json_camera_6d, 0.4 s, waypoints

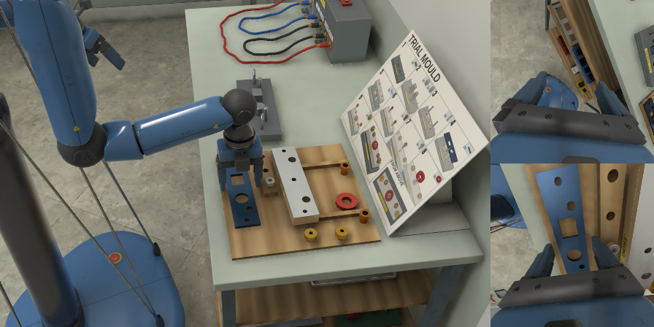R -12 43 1296, 0 72 70, 99 -12 12, 72. L -377 -276 1503, 42 44 79, 83 18 -53, 94. Base. Camera 968, 0 -72 -69
{"right": {"position": [-0.012, 0.043, 1.296], "rotation": [-0.165, -0.685, 0.709, 0.986, -0.117, 0.116], "gripper": 0.072}, "left": {"position": [-0.377, -0.276, 1.503], "rotation": [0.380, -0.878, 0.291, 0.826, 0.181, -0.534], "gripper": 0.094}, "base": [0.000, 0.000, 0.000]}

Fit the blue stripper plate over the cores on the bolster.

{"right": {"position": [-0.014, 0.054, 1.307], "rotation": [-0.165, -0.686, 0.709, 0.986, -0.117, 0.116], "gripper": 0.072}, "left": {"position": [-0.378, -0.276, 1.503], "rotation": [0.380, -0.878, 0.291, 0.826, 0.180, -0.535], "gripper": 0.094}, "base": [0.000, 0.000, 0.000]}
